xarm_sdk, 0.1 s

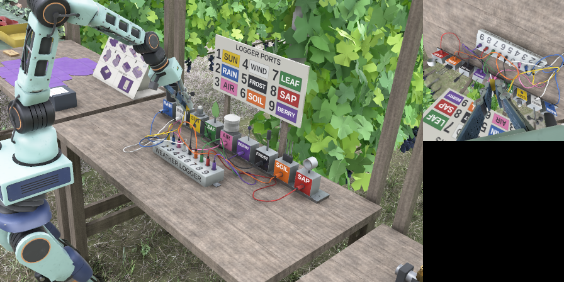R 536 -123 257, 52 -12 -84, -50 76 -42, 11. Base. Camera -453 -1362 922, 60 66 -45, 76 -65 5
arm.set_servo_cartesian([535.7, -122.7, 257.2, -153.7, 19.6, -137.0])
arm.set_gripper_position(69)
base.move(0.0, 0.0, 0.0)

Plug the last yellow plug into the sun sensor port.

arm.set_servo_cartesian([574.6, -102.7, 275.2, -147.4, 14.1, -117.1])
arm.set_gripper_position(0)
base.move(0.1, 0.0, 0.0)
